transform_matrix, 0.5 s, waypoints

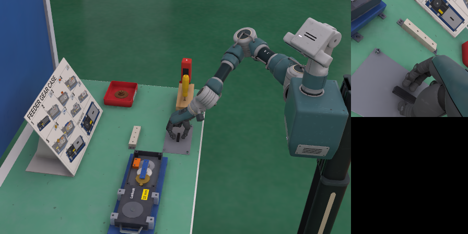R 498 -183 18, 0 0 -100, 100 -1 0, 24, tips 15 27 124, 24 66 125, 6 66 126, -10 40 66, -21 39 60. Base. Camera 400 1291 1236, 6 -79 -60, -99 -10 3
matrix: 0.011 1.000 0.004 0.498 1.000 -0.011 0.003 -0.183 0.003 0.003 -1.000 0.018; gripper: 0.024; thumb: 0.015 0.027 0.124; index: 0.024 0.066 0.125; middle: 0.006 0.066 0.126; ring: -0.010 0.040 0.066; little: -0.021 0.039 0.060
base: 0.000 0.000 0.000

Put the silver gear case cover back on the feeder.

matrix: 0.010 1.000 0.007 0.498 1.000 -0.010 0.001 -0.183 0.001 0.007 -1.000 0.016; gripper: 0.013; thumb: 0.015 0.033 0.124; index: 0.024 0.061 0.125; middle: 0.006 0.060 0.126; ring: -0.010 0.040 0.065; little: -0.021 0.039 0.059
base: 0.001 0.000 0.000
